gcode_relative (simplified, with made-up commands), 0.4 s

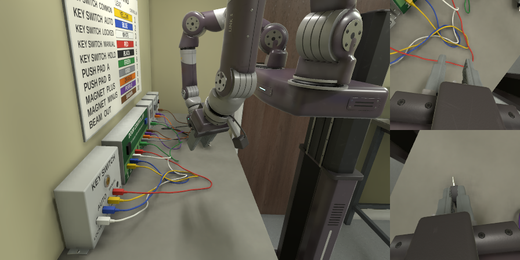R 293 -151 34, -33 47 -82, 83 56 -1, 11. L 340 179 171, 28 -51 -82, -87 -50 2, 31. Base. Camera 364 727 419, -2 -93 -36, -100 1 4

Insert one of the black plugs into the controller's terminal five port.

T1 G91 G1 X2.3 Y66.9 Z26.7 A-0.6 B0.1 C-21.4 S0.0
T2 G91 G1 X-0.3 Y0.6 Z0.0
